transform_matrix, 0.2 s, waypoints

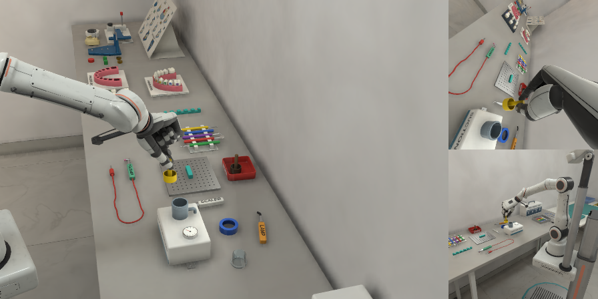R 602 -52 215, 39 -18 -90, 51 86 5, 0, tips 21 53 176, 23 80 179, 9 63 90, -14 60 80, -31 59 73. Base. Camera 40 -1182 1028, 47 71 -52, 84 -54 3
matrix: -0.763 0.515 0.391 0.602 0.484 0.856 -0.182 -0.052 -0.428 0.050 -0.902 0.215; gripper: 0.000; thumb: 0.021 0.053 0.176; index: 0.023 0.080 0.179; middle: 0.009 0.063 0.090; ring: -0.014 0.060 0.080; little: -0.031 0.059 0.073
base: 0.000 0.000 0.000

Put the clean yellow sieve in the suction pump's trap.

matrix: -0.730 0.573 0.372 0.598 0.533 0.818 -0.215 -0.100 -0.428 0.041 -0.903 0.220; thumb: 0.023 0.071 0.171; index: 0.026 0.061 0.172; middle: 0.009 0.063 0.089; ring: -0.015 0.060 0.079; little: -0.030 0.059 0.073
